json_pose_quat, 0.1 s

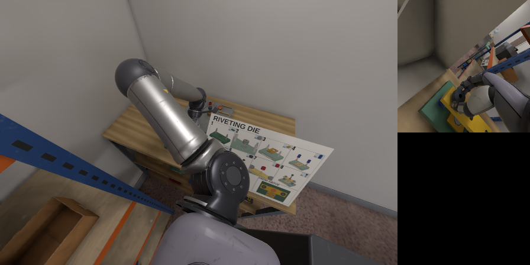R 233 -380 101, -2 1 -100, -5 100 1, 22, tips 12 21 104, 20 56 105, 5 56 105, -8 36 47. Base. Head -67 55. Camera 78 -68 649, 22 -52 -82, -92 -39 0
{"arm": {"position": [0.233, -0.380, 0.101], "rotation": [0.010, 0.025, -1.000, -0.005], "gripper": 0.022, "thumb": [0.012, 0.021, 0.104], "index": [0.020, 0.056, 0.105], "middle": [0.005, 0.056, 0.105], "ring": [-0.008, 0.036, 0.047]}, "base": [0.000, 0.000, 0.000], "head": [-1.173, 0.965]}

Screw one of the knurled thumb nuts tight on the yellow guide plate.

{"arm": {"position": [0.232, -0.376, 0.101], "rotation": [0.008, 0.025, -0.999, -0.019], "gripper": 0.023, "thumb": [0.012, 0.019, 0.104], "index": [0.020, 0.058, 0.105], "middle": [0.005, 0.057, 0.105]}}
